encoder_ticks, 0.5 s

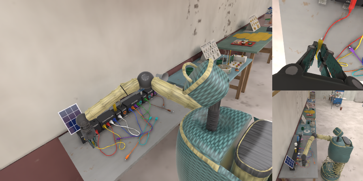R joints 115 -14 63 71 -53 -71 80, 692 360 110, -1 -1 -100, -14 -99 1, 12. Torso joints 546. Base. Camera -154 532 976, 68 -51 -52, -66 -74 -14
3356,1889,2760,2857,1440,1245,2958,12,546,0,0,2048

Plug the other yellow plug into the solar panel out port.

3241,1837,2732,2626,1405,1199,2744,0,547,0,0,2048
